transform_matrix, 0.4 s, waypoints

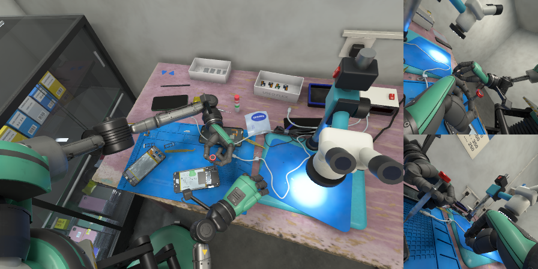R 514 85 48, 61 10 -79, 76 24 61, 0, tips 14 39 124, 21 48 125, 4 50 125, -12 51 122, -28 53 109. L 431 184 82, -80 -57 -18, -58 81 1, 0, tips 19 -37 105, 19 -54 107, 6 -46 62, -10 -43 56, -22 -42 51. Camera 362 -77 694, 13 52 -84, 88 -45 -15
right matrix: -0.249 0.756 0.605 0.514 0.966 0.239 0.099 0.085 -0.070 0.609 -0.790 0.048; gripper: 0.000; thumb: 0.014 0.039 0.124; index: 0.021 0.048 0.125; middle: 0.004 0.050 0.125; ring: -0.012 0.051 0.122; little: -0.028 0.053 0.109
left matrix: -0.137 -0.583 -0.801 0.431 -0.112 0.812 -0.572 0.184 0.984 0.011 -0.176 0.082; gripper: 0.000; thumb: 0.019 -0.037 0.105; index: 0.019 -0.054 0.107; middle: 0.006 -0.046 0.062; ring: -0.010 -0.043 0.056; little: -0.022 -0.042 0.051

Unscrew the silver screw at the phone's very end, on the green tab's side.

right thumb: 0.015 0.042 0.123; index: 0.022 0.050 0.125
left matrix: -0.120 -0.583 -0.804 0.430 -0.086 0.813 -0.577 0.186 0.989 0.000 -0.148 0.084; gripper: 0.001; thumb: 0.021 -0.052 0.097; index: 0.023 -0.039 0.096; middle: 0.006 -0.045 0.063; ring: -0.011 -0.043 0.056
